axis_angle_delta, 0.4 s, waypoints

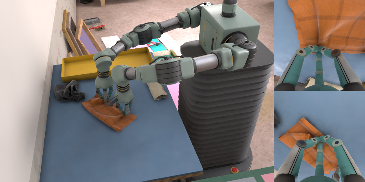R 651 -1 18, 8 4 -100, -87 49 -5, 0, tips 0 -7 147, 8 3 147, -7 6 147. L 557 127 18, 0 0 -100, 93 -37 0, 0, tips 0 5 147, 7 -6 146, -7 -5 147. Base. Camera 619 1151 961, -10 -78 -62, -98 16 -5

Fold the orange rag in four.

right position: 0.1 -0.6 0.0; gripper: 5.6; thumb: 0.0 -3.0 0.0; index: 2.4 1.6 0.0; middle: -2.5 1.3 0.0
left position: -0.5 0.2 -0.1; gripper: 4.8; thumb: 0.0 2.5 -0.2; index: 2.3 -1.2 0.0; middle: -2.3 -1.3 -0.1
base: 0.0 0.0 0.0
